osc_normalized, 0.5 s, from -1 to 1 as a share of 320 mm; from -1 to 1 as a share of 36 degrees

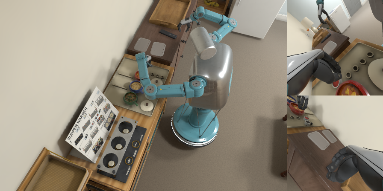R 355 -438 178, 0 0 -100, 99 16 0, 37, tips 15 21 124, 24 73 125, 7 73 125. L 531 9 108, 0 0 -100, 6 100 0, 10, tips 15 -32 124, 24 -55 125, 6 -59 125. Base. Camera 165 1256 1579, 17 -54 -82, -94 -33 3

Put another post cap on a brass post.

[0.000, 0.000, 0.000, 0.000, 0.000, 0.000, 0.22, 0.000, 0.000, 0.000, 0.000, 0.000, 0.000, 0.000, 0.000, 0.000, 0.011, 0.440, 0.055, 0.003, 0.004, 0.345, 1.00, 0.003, -0.007, -0.003, 0.001, 0.004, -0.003, -0.003, 0.004, -0.003, 0.000, 0.000, 0.000]
